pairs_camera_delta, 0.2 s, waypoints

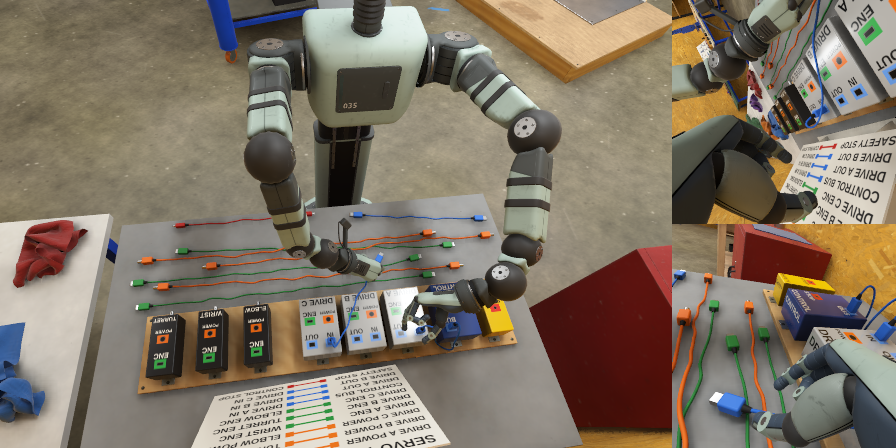R 103 108 971, 25 3 97, 86 46 -23, 16, tips 13 19 105, 13 59 106, 6 37 63, -8 34 55. L 162 221 721, -43 89 13, 81 44 -38, 21, tips 12 -16 104, 13 -62 105, 6 -37 62, -8 -34 55. Base. Camera 1778, 4 -49 -87

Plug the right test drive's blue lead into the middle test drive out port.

R: position x=+15 y=-19 z=+18 rotation rx=-3.4 ry=-1.3 rz=-0.6 thumb thumb_x=+0 thumb_y=+0 thumb_z=+0 index index_x=+0 index_y=+0 index_z=+0 middle middle_x=+0 middle_y=+0 middle_z=+0 ring ring_x=+0 ring_y=+0 ring_z=+1 | L: position x=+1 y=-1 z=+0 rotation rx=+0.0 ry=-0.1 rz=+0.0 grip=-1 thumb thumb_x=+0 thumb_y=+1 thumb_z=+0 index index_x=+0 index_y=+0 index_z=+0 middle middle_x=+0 middle_y=+0 middle_z=+0 ring ring_x=+0 ring_y=+0 ring_z=-1 | base forward=+0 left=+0 turn_left=+0.0
